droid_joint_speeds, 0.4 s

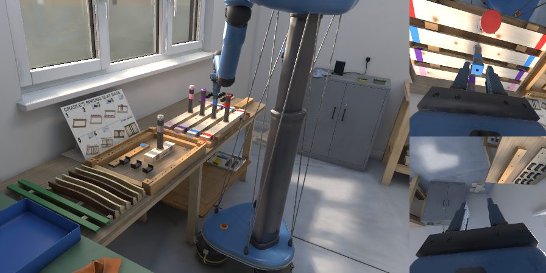R joints 40 1 140 0 -106 1, 387 -473 402, 44 -38 -81, 65 76 0, 44. L joints -27 19 87 0 -107 60, 499 0 225, 1 0 -100, -53 85 0, 38. Torso joints 830. Base. Camera -1101 1129 790, 76 -51 -41, -53 -85 7

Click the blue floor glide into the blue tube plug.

[-0.01, 0.00, 0.01, -0.01, 0.00, 0.00, 0.54, 0.18, -0.14, 0.36, 0.00, -0.22, 0.43, 0.49, 0.000, 0.000, 0.000, 0.000]
